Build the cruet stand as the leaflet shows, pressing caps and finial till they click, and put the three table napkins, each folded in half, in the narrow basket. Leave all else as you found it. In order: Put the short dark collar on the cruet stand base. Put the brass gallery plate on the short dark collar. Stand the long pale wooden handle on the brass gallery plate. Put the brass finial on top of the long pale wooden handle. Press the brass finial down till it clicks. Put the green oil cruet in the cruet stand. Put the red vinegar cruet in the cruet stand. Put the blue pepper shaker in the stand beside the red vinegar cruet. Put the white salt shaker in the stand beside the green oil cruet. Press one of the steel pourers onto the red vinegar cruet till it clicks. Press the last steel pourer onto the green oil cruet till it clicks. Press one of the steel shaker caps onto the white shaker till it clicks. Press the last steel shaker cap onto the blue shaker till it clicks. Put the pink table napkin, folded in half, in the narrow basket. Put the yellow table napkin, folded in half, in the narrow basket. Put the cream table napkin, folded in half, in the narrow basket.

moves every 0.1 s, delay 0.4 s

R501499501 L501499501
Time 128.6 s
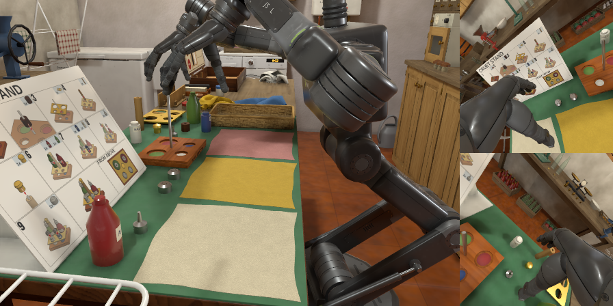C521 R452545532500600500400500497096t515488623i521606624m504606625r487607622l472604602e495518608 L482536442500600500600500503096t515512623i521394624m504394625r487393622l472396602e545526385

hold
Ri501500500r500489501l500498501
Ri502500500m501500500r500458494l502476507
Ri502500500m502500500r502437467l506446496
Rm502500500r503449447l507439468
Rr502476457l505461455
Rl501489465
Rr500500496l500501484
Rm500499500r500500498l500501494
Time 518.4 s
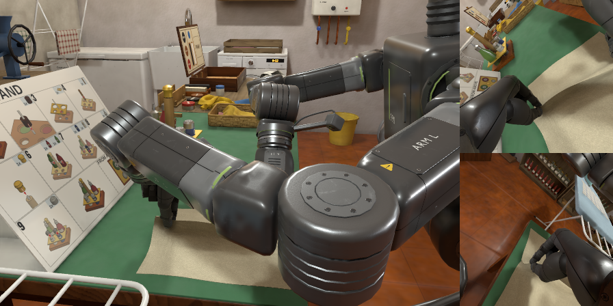C521 R520586385500600500485500401000t511538623i518546624m506546561r490543555l478543550e524549487 L473586393500600500485500401000t513458624i516447626m506455563r490457556l478458551e523544319

Rt501463496m498563546r495556560l497534556
Rr498566532l493568536
Rt501490497i501511497l494556511
Rm500509499r501517498l495529496
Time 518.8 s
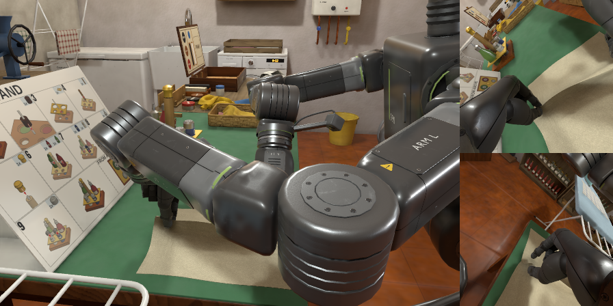C521 R520586385500600500485500401015t513524626i518567629m506541580r490538564l479539553e524549487 L473586393500600500485500401000t513458624i516447626m506455563r490457556l478458551e523544319

Rr500507499l499509496
Rt500505502i500497501m500499500r500500499l499495502
Rt500513502i500490501m500493500r500493500l500490504
Rt500517501i500485501m500488500r500489500l499488503
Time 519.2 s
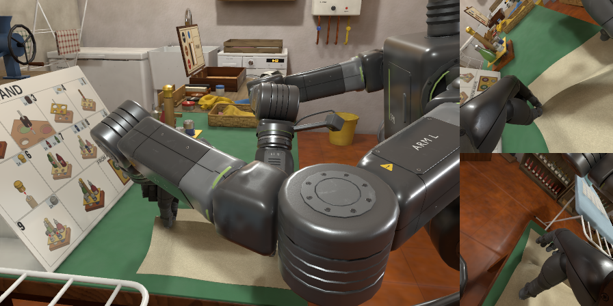C521 R520586385500600500486500401096t514488623i521602625m504602626r487600623l474593607e524549487 L473586393500600500485500401000t513458624i516447626m506455563r490457556l478458551e523544319

Rt500513500i500488500m500488500r500488500l499489501
Rt500510500i500489500m500488500r500489500l499492499
Rt500511500i500488500m500488500r500488500
Rt500514500i500488500m500488500r500488500l500493499
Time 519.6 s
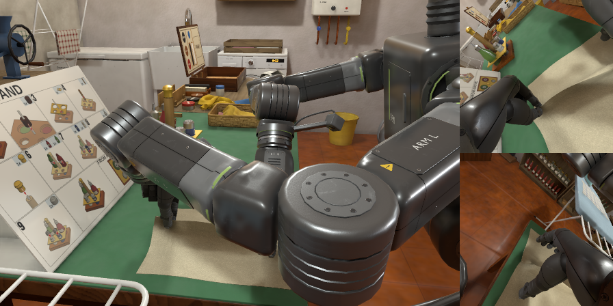C521 R520586385500600500485500401096t515489623i521604625m504604625r487604622l473594607e524549487 L473586393500600500485500401000t513458624i516447626m506455563r490457556l478458551e523544319

Rt500511500i500488500m500488500r500488500l500495500
Rt500510500i500489500m500488500r500488500l500494500
Rt500504500i500495500m500495500r500493500
Rt500503500i500496500m500495500r500495500
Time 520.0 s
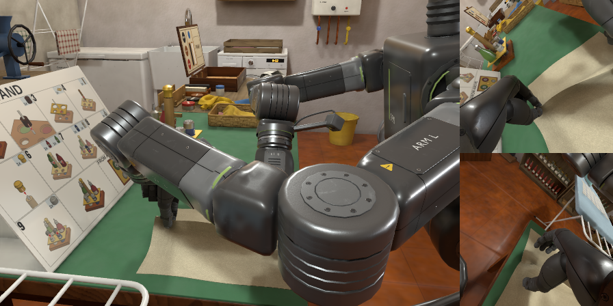C521 R520586385500600500485500401062t515509625i521585626m504587625r487588622l472579609e524549487 L473586393500600500485500401000t513458624i516447626m506455563r490457556l478458551e523544319

Rt501500500i500499500m500499500r500497500
Rt501507498i500495499m500497499
Rt500503500i500499500m500498500
Rt500508498i500496499m500497499
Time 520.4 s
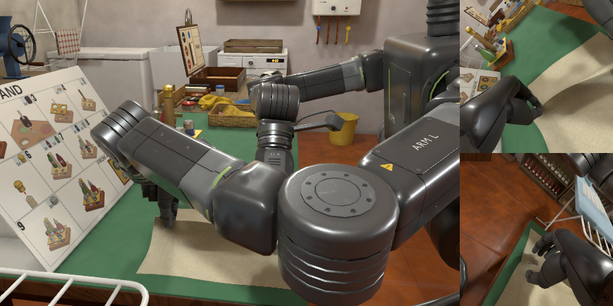C521 R520586385500600500485500401036t515521625i521571625m504573625r487573622l472572609e524549487 L473586393500600500485500401000t513458624i516447626m506455563r490457556l478458551e523544319

R501499501t499497501i500501501m500500501
R501499502t500498500i500501500m500499500
R501500503t500497501
R501501503
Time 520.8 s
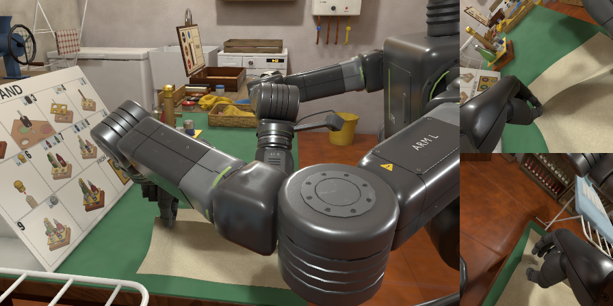C521 R520586385500600500485500401029t516526624i521568625m504570625r487570622l472572609e524549487 L473586393500600500485500401000t513458624i516447626m506455563r490457556l478458551e523544319

R501502503
R501503503
R501504502
R501504501
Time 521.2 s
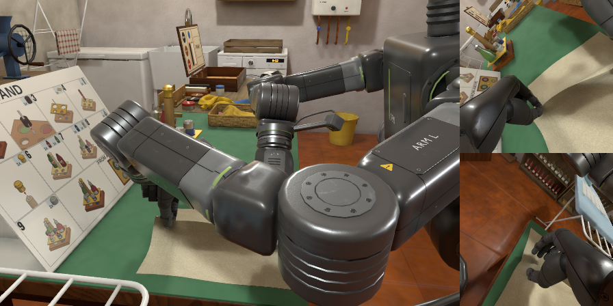C521 R520586386500600500485500401030t515525624i521569625m504569625r487570622l472572609e524549487 L473586393500600500485500401000t513458624i516447626m506455563r490457556l478458551e523544319

R501504501
R501503501
R501502501
R501501501
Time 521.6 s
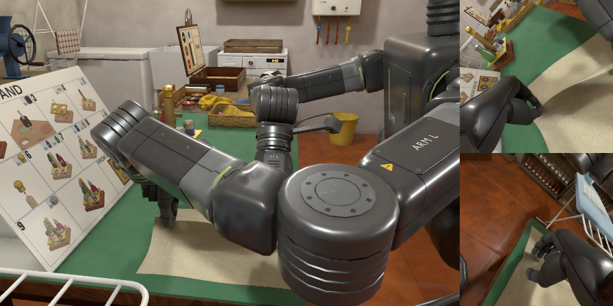C521 R520587386500600500485500401029t515525624i521569625m504569625r487570622l472572609e525550488 L473586393500600500485500401000t513458624i516447626m506455563r490457556l478458551e523544319

hold
hold
hold
R501500500
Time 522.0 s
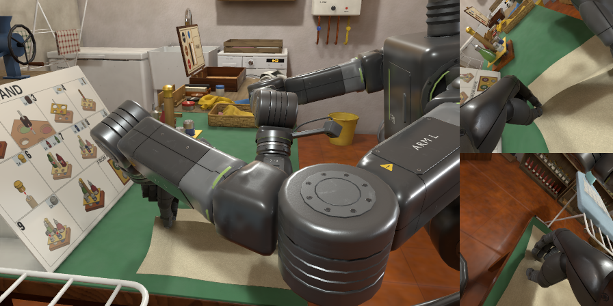C521 R520589387500600500485500401029t515525624i521569625m504569625r487570622l472572609e525551488 L473586393500600500485500401000t513458624i516447626m506455563r490457556l478458551e523544319

R501501500
R501501501
R501501501
R501501501
R501501501
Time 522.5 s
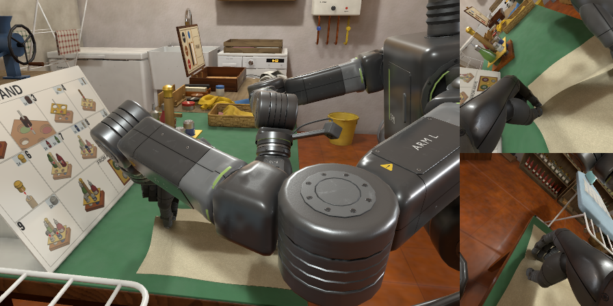C521 R520590386500600500485500401029t515525624i521569625m504569625r487570622l472572609e525552488 L473586393500600500485500401000t513458624i516447626m506455563r490457556l478458551e523544319

R501501501
R501501500t500501500m500499500r500498500l500499500
R501501500t500503500i500499500r500494500l500495500
Rt501512497i500495499m500497499
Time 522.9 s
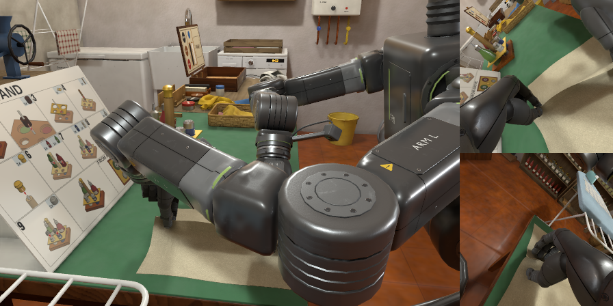C521 R520591387500600500485500401029t515525624i521569625m504569625r487570622l472572609e525552488 L473586393500600500485500401000t513458624i516447626m506455563r490457556l478458551e523544319

R501502501t502521495i499491498m500495499l500496500
Rt502522493i499490497m500495498r500498500l500498500
R501500501t501518493i499489497m500494498r500498500l500497500
Rt500508497i500494499m500495499r500497500l500497500
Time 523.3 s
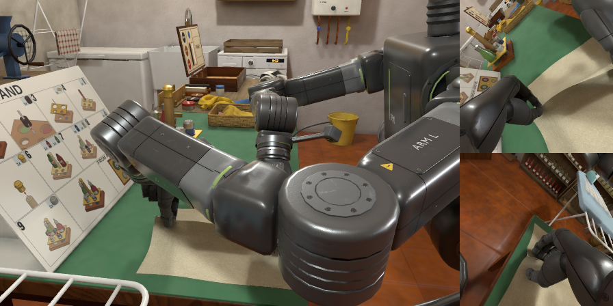C521 R520591387500600500485500401029t515525624i521569625m504568625r487567622l472569609e525553488 L473586393500600500485500401000t513458624i516447626m506455563r490457556l478458551e523544319

R501500501t500500501i500497500m500498501r500497500l500497500
Rt500496502i500499500m500500501r500497500l500497500
R501501501t499494503i500499501m500500501r500497500l501497500
Rt499494503i500500501
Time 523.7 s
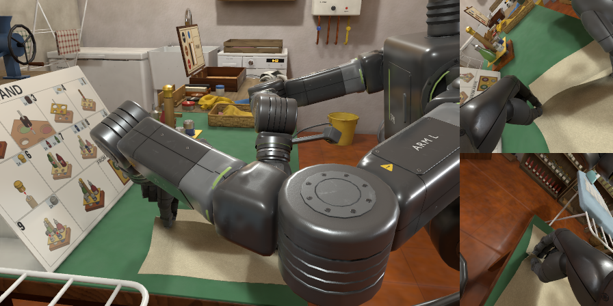C521 R520592386500600500486500401000t516546618i520560623m504562623r487563622l472565609e525553488 L473586393501600500486500401000t513458624i516447626m506455563r490457556l478458551e523544319

Rt499495502i501501501m500501501r500499500
Rt500495502r500501500l500502500
Rt500493502i501502501m500501501r500503500l500503500
Rt500496502i500503501r500501500l500501500
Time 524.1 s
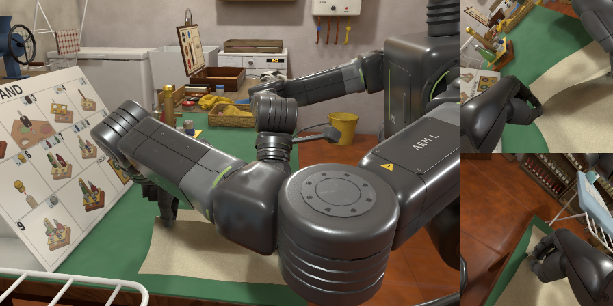C521 R520592386500600500485500401004t516541621i520559624m504560624r487559622l472561609e525553488 L473586393500600500485500401000t513458624i516447626m506455563r490457556l478458551e523544319

Rt500498501r500498500l500497500
Rt501507498i500498500m500499500r500496500
R501501501t502515495i500493498m500496499l500497500
Rt502516494i500492498
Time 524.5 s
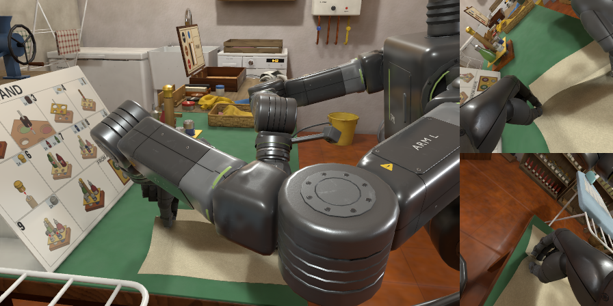C521 R520592386500600499485500401008t515537623i521560624m504561625r487561622l473563609e525553488 L473586393500600500485500401000t513458624i516447626m506455563r490457556l478458551e523544319

Rt502518492i499489496m500494498r500499500l500499500
Ri499489496r500499500l500498500
Rt502518492i499488496m500495498r500498500
Rt502518491m500495498
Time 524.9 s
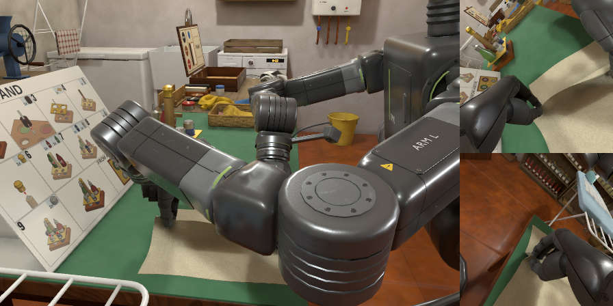C521 R520592386500600500485500401000t516544621i521558624m504559624r487557622l473559609e525553488 L473586393501600500485500401000t513458624i516447626m506455563r490457556l478458551e523544319

Ri500487495l500499500
R501501501t502519491m500494498r500499500
Rl500499500
Ri499486495
Rr500499500l500499500
Rt502519491
hold
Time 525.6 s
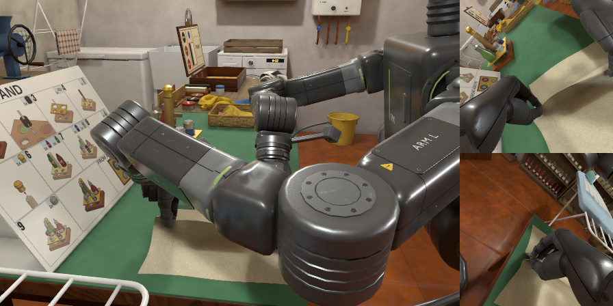C521 R520592386500600500485500401000t516545621i521559625m504557624r487555622l472557609e525553488 L473586393500600500485500401000t513458624i516447626m506455563r490457556l478458551e523544319

hold
R502499501m501494498 L501498501
R502497501 L501497501
R502493500 L501496501
R501489500500500501500i499485494m500494497r500499500l500499500 L501495501
R501487501t502519491 L501495501
R501486501 L502494501
R501485500 L502492501
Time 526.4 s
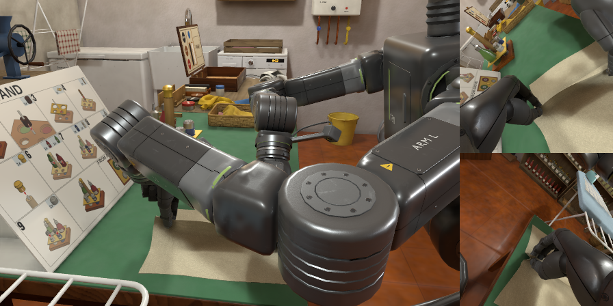C521 R520591387500600500485500401000t516546622i522559625m504556625r487554622l472556609e525553488 L473586393500600500486500401000t513458624i516447626m506455563r490457556l478458551e523544319

R501484500 L501490500500500501500
R501483501 L501487500
R501482501 L501484500
R501481501 L501482501
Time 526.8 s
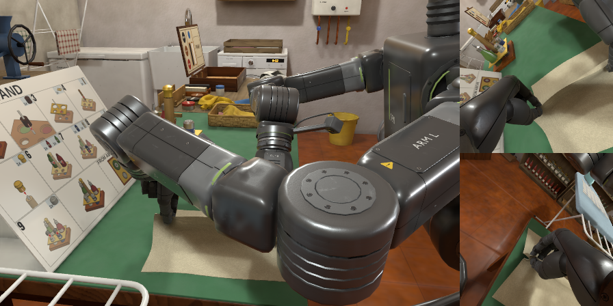C521 R520586387500600500485500401000t516546621i522559625m504556624r487553622l472555609e525550488 L473584394500600500485500401000t513458624i516447626m506455563r490457556l478458551e522543319

R501481501 L501482501
R501482501 L501481501
R501482500 L501481500
R501481500 L501481501
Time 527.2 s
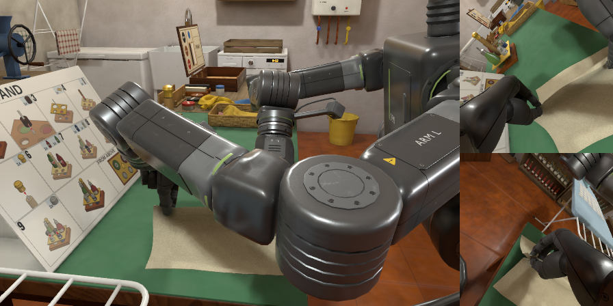C521 R520580386500600500485500401000t516546621i522559625m504556624r488553622l472555609e524546487 L473579393500600500485500401000t513458624i516447626m506455563r490457556l478458551e522541319

R501481500 L502482501
R501482501 L502482501
R501482501 L501482501
R501481501 L501481500e498488501
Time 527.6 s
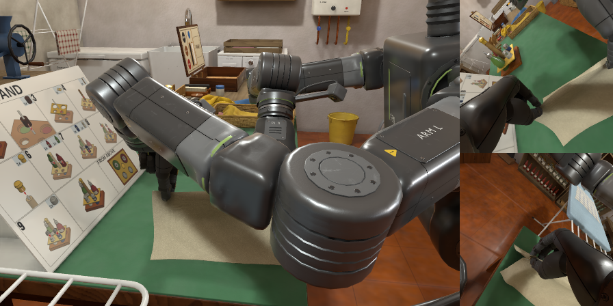C521 R520572387500600500485500401000t516546621i522559625m504556624r488553622l472555609e523542486 L473571393500600500485500401000t513458624i516447626m506455563r490457556l478458551e522538319

R501481501 L502481500e498489501
R501483501 L502483500
R501485501 L502485501
R501489501 L501488501
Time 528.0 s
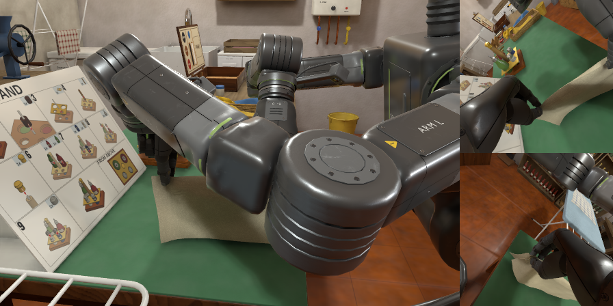C521 R520564386500600500485500401000t516546621i522559625m504556624r488553622l472555609e522538485 L473564393500600500485500401000t513458624i516447626m506455563r490457556l478458551e521536320

R501492501 L501492501
hold
hold
hold
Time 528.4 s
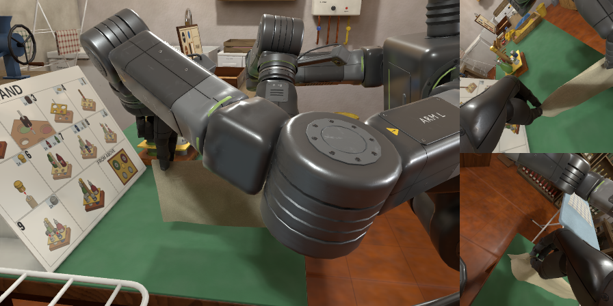C521 R520557386500600500485500401000t516546621i522559625m504556624r488553622l472555609e522534485 L473557393500600500485500401000t513458624i516447626m506455563r490457556l478458551e520532321

hold
hold
hold
B500499500
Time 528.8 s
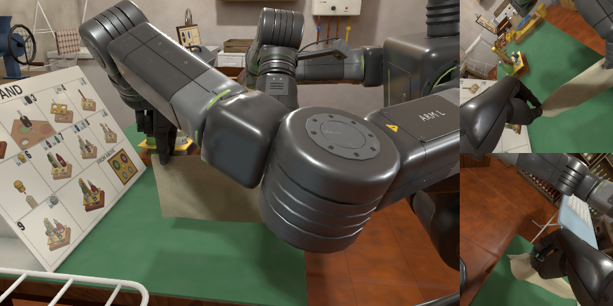C521 R520555387500600500485500401000t516546621i522559625m504556624r488553622l472555609e522533484 L473555393500600500485500401000t513458624i516447626m506455563r490457556l478458551e520531321

B500494500
B500485500
R502498503500500500500 B500476500
B500468499
B500461499
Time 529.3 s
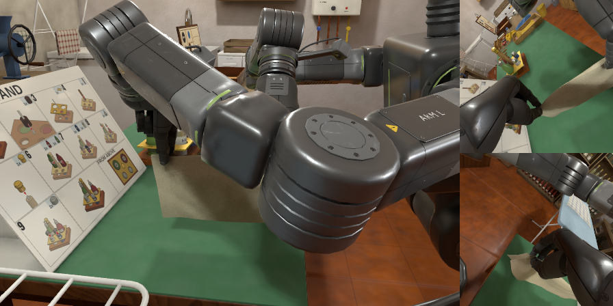C521 R520555387500600500485500401000t516546621i522559625m504556624r488553622l472555609e522533484 L473555393500600500485500401000t513458624i516447626m506455563r490457556l478458551e520531321

B500454500
B500449500
B500444499
B500439499
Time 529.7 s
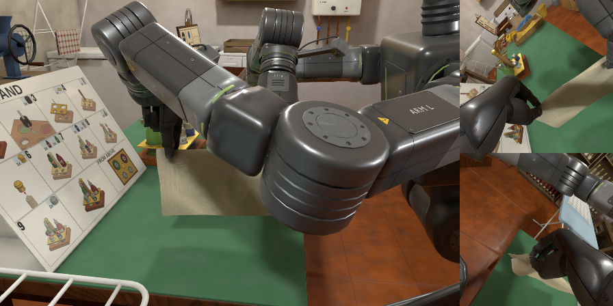C521 R522555396500600500485500401000t516547621i522559625m504556624r488553622l472555609e523533494 L474555403500600500485500401000t512458624i517447626m506455563r490457556l478458551e521531331

B500434500
B500433500
R501499500 B499430499
B499430499
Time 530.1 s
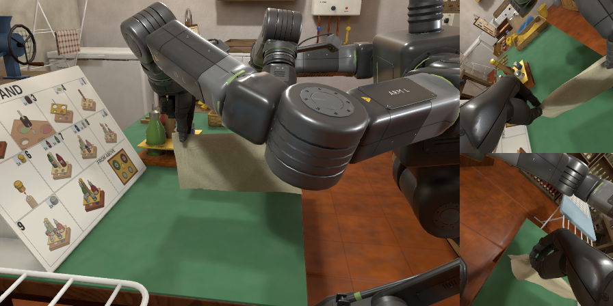C521 R525555418500600500485500401000t516547621i522559625m504556624r488553622l472555609e527533516 L478555425500600500485500401000t512458624i517447626m506455563r490457556l478458551e524531353

B500432499
B500434499
B500438499
B500441500
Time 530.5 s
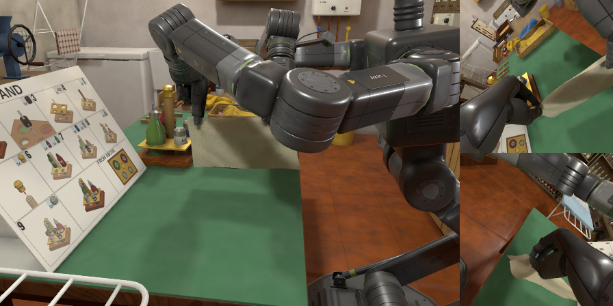C521 R529555448500600500485500401000t516547621i522559625m504556624r488553622l472555609e531533546 L482555455500600500485500401000t512458624i517447626m506455563r490457556l478458551e529531382

B500446500
B500452499
B500458499
B500466500
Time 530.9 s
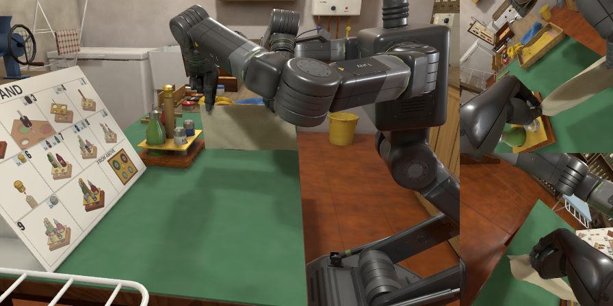C521 R534555477500600500485500401000t516547621i522559625m504556624r488553622l472555609e536533574 L487555484500600500485500401000t512458624i517447626m506455563r490457556l478458551e533531411

B500474500
B500482500
B500491500
hold
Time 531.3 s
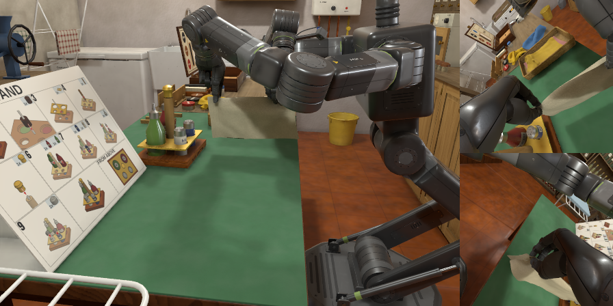C521 R538555499500600500485500401000t516547621i522559625m504556624r488553622l472555609e540532596 L491555506500600500485500401000t512458624i517447626m506455563r490457556l478458551e537531433

hold
hold
hold
hold
